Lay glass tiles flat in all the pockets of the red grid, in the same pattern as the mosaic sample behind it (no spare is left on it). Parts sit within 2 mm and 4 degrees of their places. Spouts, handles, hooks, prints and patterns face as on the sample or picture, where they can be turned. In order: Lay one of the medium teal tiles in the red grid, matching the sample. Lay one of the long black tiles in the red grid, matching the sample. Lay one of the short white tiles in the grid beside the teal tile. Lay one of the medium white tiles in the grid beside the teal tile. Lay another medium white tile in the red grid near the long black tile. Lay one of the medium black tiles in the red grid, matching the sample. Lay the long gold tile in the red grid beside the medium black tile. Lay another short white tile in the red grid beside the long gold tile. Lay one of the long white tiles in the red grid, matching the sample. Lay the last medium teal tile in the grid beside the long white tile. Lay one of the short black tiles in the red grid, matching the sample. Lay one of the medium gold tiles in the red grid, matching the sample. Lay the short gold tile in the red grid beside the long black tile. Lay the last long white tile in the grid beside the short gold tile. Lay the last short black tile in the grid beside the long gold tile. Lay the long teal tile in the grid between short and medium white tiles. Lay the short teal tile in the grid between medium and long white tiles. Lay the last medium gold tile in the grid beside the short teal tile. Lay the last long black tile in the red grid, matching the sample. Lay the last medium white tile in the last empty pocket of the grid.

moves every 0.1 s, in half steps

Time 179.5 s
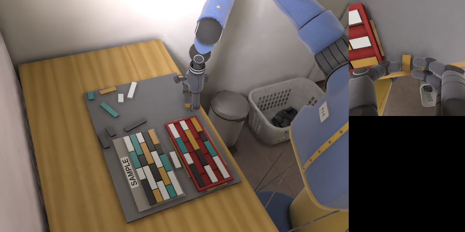C549 R540748481500600500484500599024t500476659i515522660m485522660e577622574

hold
R502498499
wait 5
R503504497
R505512497500498500500
R505514497
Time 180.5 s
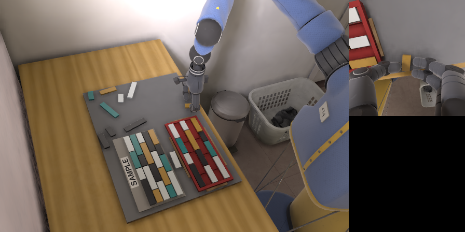C549 R540750481500600500483500599024t500476659i515522660m485522660e577623574

R503510497t500506500i500496500m500496500
R503506497i500495500m500495500
Rt500505500i500495500m500495500
R501498498t500503500i500495500m500495500
R501498498t500498500i500499500m500499500
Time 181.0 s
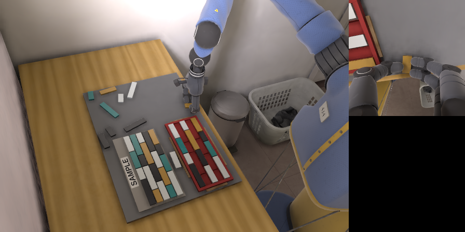C549 R540752481500600500483500599014t500481659i515518660m485518660e576624574

Rt500500499i500499499m500499499
Rt500502498i500498499m500498499
hold
Rt500503498i500497499m500497499
R502494499t500504498
R502484499i500496499m500496499
R502474492502502501500e506484500
